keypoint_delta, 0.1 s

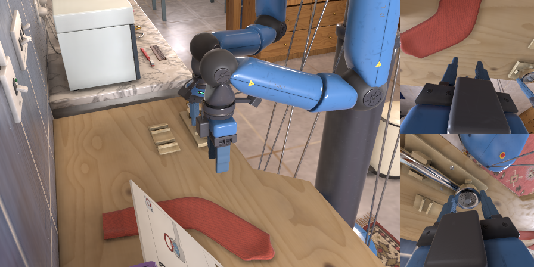R 2 584 937, 0 100 -1, 89 0 -45, 58. L 28 536 701, 0 100 0, -28 0 96, 43. Base. Camera 636, -1 55 83, 100 2 0

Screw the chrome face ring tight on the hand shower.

R501500501487501507515500491 L500500500 B500500500
